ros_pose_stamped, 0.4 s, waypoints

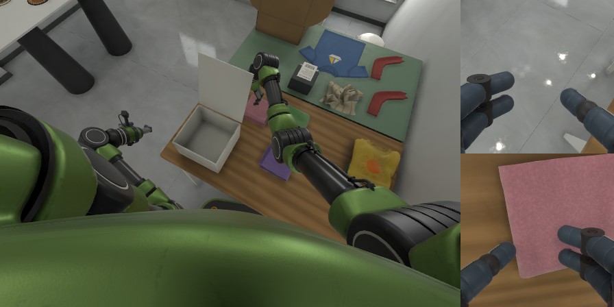R 672 -8 71, -6 -15 -99, -33 -93 16, 36, tips 0 -28 146, 12 26 146, -12 26 147. L 409 458 135, 63 27 -73, 22 -96 -17, 40, tips 0 29 146, 12 -28 146, -12 -28 147. Base. Camera 89 10 821, 35 5 -93, 15 -99 0
right_pose: {position: {x: 0.6717, y: -0.0077, z: 0.0712}, orientation: {x: 0.983, y: -0.167, z: -0.017, w: 0.081}}
right_gripper: {position: 0.0365}
right_thumb: {thumb_x: 0.0000, thumb_y: -0.0276, thumb_z: 0.1456}
right_index: {index_x: 0.0115, index_y: 0.0261, index_z: 0.1464}
right_middle: {middle_x: -0.0115, middle_y: 0.0260, middle_z: 0.1465}
left_pose: {position: {x: 0.4091, y: 0.4581, z: 0.1345}, orientation: {x: -0.927, y: -0.074, z: -0.348, w: 0.119}}
left_gripper: {position: 0.0402}
left_thumb: {thumb_x: 0.0000, thumb_y: 0.0292, thumb_z: 0.1456}
left_index: {index_x: 0.0115, index_y: -0.0282, index_z: 0.1463}
left_middle: {middle_x: -0.0115, middle_y: -0.0279, middle_z: 0.1466}
base: {forward: 0.0000, left: 0.0000, turn_left: 0.000}

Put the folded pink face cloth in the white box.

right_pose: {position: {x: 0.6744, y: 0.0004, z: 0.0250}, orientation: {x: 0.980, y: -0.167, z: -0.016, w: 0.102}}
right_gripper: {position: 0.0367}
right_thumb: {thumb_x: 0.0000, thumb_y: -0.0277, thumb_z: 0.1452}
right_index: {index_x: 0.0115, index_y: 0.0264, index_z: 0.1465}
right_middle: {middle_x: -0.0115, middle_y: 0.0263, middle_z: 0.1466}
left_pose: {position: {x: 0.4092, y: 0.4579, z: 0.1346}, orientation: {x: -0.927, y: -0.073, z: -0.348, w: 0.120}}
left_gripper: {position: 0.0400}
left_thumb: {thumb_x: 0.0000, thumb_y: 0.0288, thumb_z: 0.1456}
left_index: {index_x: 0.0115, index_y: -0.0278, index_z: 0.1463}
left_middle: {middle_x: -0.0115, middle_y: -0.0275, middle_z: 0.1465}
base: {forward: 0.0001, left: 0.0000, turn_left: 0.000}
